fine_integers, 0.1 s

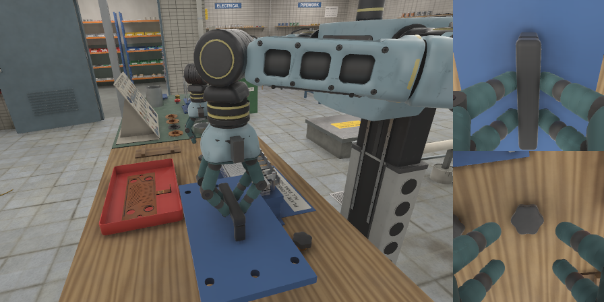R 474 -234 952, 0 0 -100, 99 -11 0, 44, tips 19 -30 131, 19 30 131, -19 30 131, -19 -30 131. L 512 296 1042, 0 0 -100, -100 0 0, 11, tips 18 13 130, 19 -14 130, -19 -14 130, -19 14 130. Base. Camera 600 641 1291, -22 -89 -41, -97 25 -3
47433,-23386,95157,-23369,-20966,9,4376,1870,-2999,13110,1857,2997,13096,-1857,2957,13096,-1857,-2975,13093,51158,29605,104242,-22234,22145,8,1127,1837,1347,13001,1857,-1400,13020,-1857,-1387,13008,-1857,1367,13020,0,0,0

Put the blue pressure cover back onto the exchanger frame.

47391,-23472,95148,-23364,-20963,-19,4403,1871,-2994,13031,1857,3013,13164,-1857,2973,13164,-1857,-2972,13124,48373,21453,105270,-22260,22172,74,0,1839,-1050,11671,1857,2075,10762,-1857,1977,10813,-1857,-2049,10835,1,-3,0
